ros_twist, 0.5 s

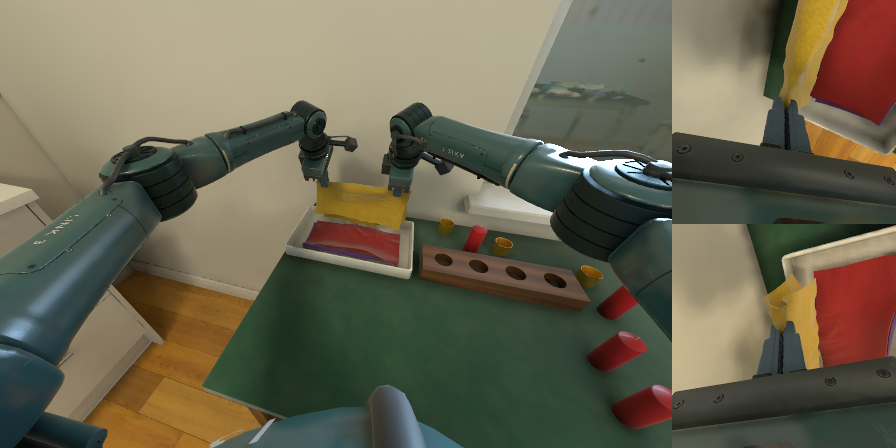R 678 -40 158, 42 -3 -91, -90 8 -42, 2. L 702 160 151, 42 -5 -91, -90 7 -42, 2. Base. Camera 114 16 482, 77 15 -62, 19 -98 0

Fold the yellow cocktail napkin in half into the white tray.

right_twist: {linear: {x: 0.004, y: 0.000, z: 0.000}, angular: {x: 0.00, y: 0.00, z: 0.00}}
right_gripper: {position: 0.005}
left_twist: {linear: {x: 0.003, y: 0.000, z: -0.001}, angular: {x: 0.00, y: 0.00, z: 0.00}}
left_gripper: {position: 0.006}
cmd_vel: {linear: {x: 0.000, y: 0.000}, angular: {z: 0.000}}
